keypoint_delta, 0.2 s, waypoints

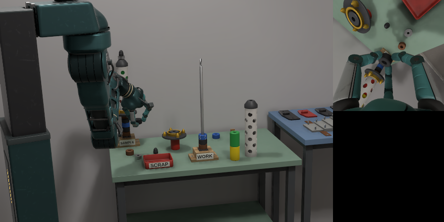R -142 569 1959, 8 90 43, -93 22 -30, 29, tips 0 -26 152, 15 9 150, -23 13 152. Base. Camera 721, -1 26 96, 100 4 0

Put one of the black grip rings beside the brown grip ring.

R471546507487504496514497505t500506498i500500500m507496497 B500500500
